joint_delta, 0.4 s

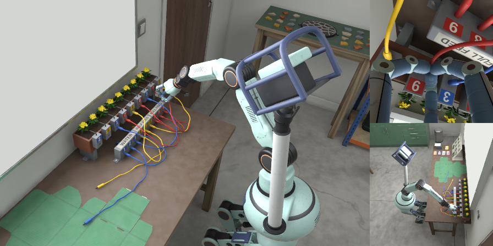R joints 24 28 87 43 22 -142, 643 -231 120, 62 -6 -78, 10 99 1, 0, tips 0 -10 134, 4 3 135, -6 4 133. Torso joints 137. Base. Camera -55 1090 1228, 29 -70 -65, -89 -44 8

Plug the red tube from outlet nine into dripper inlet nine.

R495506489481498526506t500514489i480487481m516491484 B500500500
